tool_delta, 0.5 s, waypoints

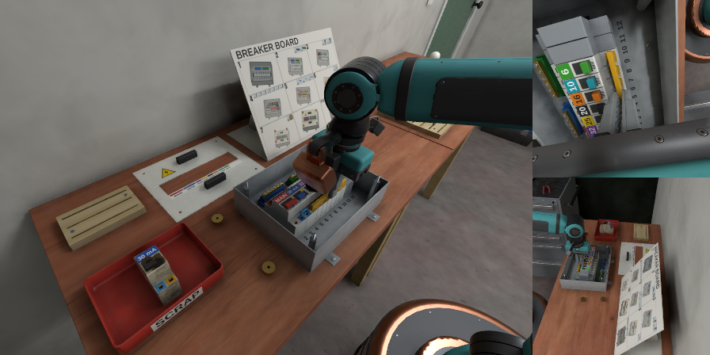R 149 392 414, -1 100 0, 70 0 -72, 5. Base. Camera 460, 2 66 75, 100 -3 0

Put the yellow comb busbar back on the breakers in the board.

R500501503500501501510 B500500500
